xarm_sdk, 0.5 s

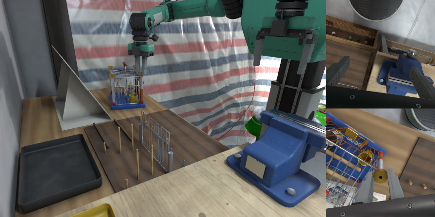R 433 -439 172, 0 0 -100, -39 92 0, 24. L 323 100 282, 0 0 -100, 0 100 0, 110. Base. Camera 911 373 387, -55 -74 -39, -81 59 2
right.set_servo_cartesian([433.2, -438.8, 172.2, -179.8, 0.1, -157.0])
right.set_gripper_position(184)
left.set_servo_cartesian([323.3, 99.9, 282.5, 179.9, -0.1, -180.0])
left.set_gripper_position(850)
base.move(0.0, 0.0, 0.0)

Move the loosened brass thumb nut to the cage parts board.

right.set_servo_cartesian([433.0, -438.2, 176.5, -179.7, 0.1, -157.2])
right.set_gripper_position(107)
left.set_servo_cartesian([323.1, 100.0, 282.6, 179.9, -0.1, -180.0])
base.move(-0.1, 0.1, 0.0)
